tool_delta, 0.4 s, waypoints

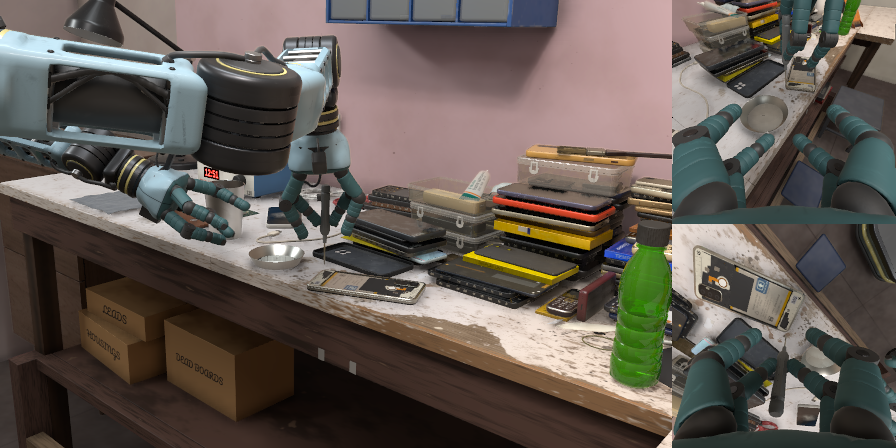R -13 276 977, 7 99 12, -100 8 -4, 44, tips 19 -30 131, 19 30 131, -19 10 129, -19 -14 131. L -156 293 1024, 89 42 -16, -17 0 -98, 87, tips 19 52 131, 19 -51 131, -19 -18 131, -19 18 131. Camera 1070, 0 27 96, 100 -1 0

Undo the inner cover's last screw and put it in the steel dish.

R486516501513510623501i500500500m500485493r500518492 L500500500500500500499t500500500i500500500m500500499r500500499
